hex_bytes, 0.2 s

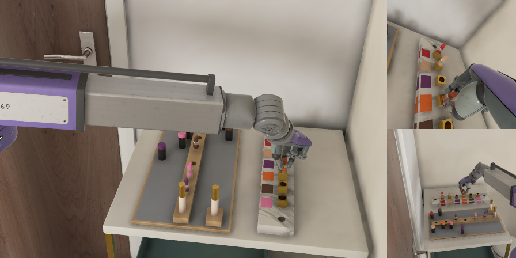R 223 729 948, 0 100 0, 70 0 71, 7, tips 15 37 121, 24 60 122, 6 59 123, -8 29 65, -17 31 56. Base. Camera 1619, 0 55 83, 100 0 0

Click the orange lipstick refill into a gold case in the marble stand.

8067FF844800800800FFF800800800800800800800800800800800800800800800800800800
